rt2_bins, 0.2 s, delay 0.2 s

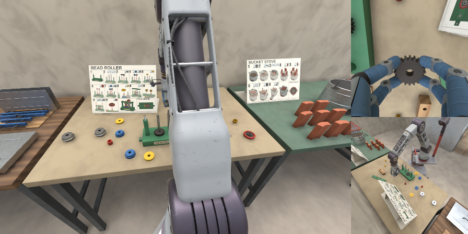R 704 -423 117, 0 0 -100, 76 -65 0, 28, tips 20 -21 146, 18 23 146, -18 23 146, -18 -22 146. Head -56 37. Camera 283 118 530, 45 -66 -60, -82 -57 0

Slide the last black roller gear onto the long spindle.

0 101 153 151 129 128 120 229 128 128 128 128 128 128 128 128 128 128 128 128 128 128
